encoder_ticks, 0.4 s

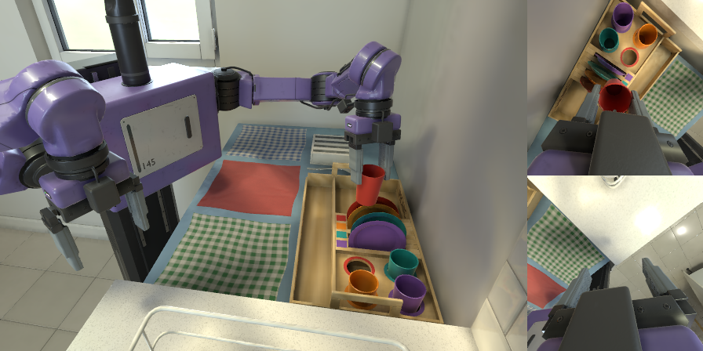R joints 155 70 54 129 -16 -123 97, 349 -259 1067, 0 0 -100, 0 -100 0, 94. L joints 85 45 118 96 -49 -127 58, 551 190 1035, 19 -14 -97, -59 -81 1, 52. Torso joints 689. Base. Camera 764 -383 1405, -56 63 -54, 76 65 -2
3815,2848,2665,3511,1871,648,3150,94,3016,2562,3390,3142,1489,608,2705,52,689,0,0,2048

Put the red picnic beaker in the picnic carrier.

3809,2851,2665,3515,1863,651,3149,94,3002,2410,3414,3006,1463,590,2513,48,692,0,0,2048
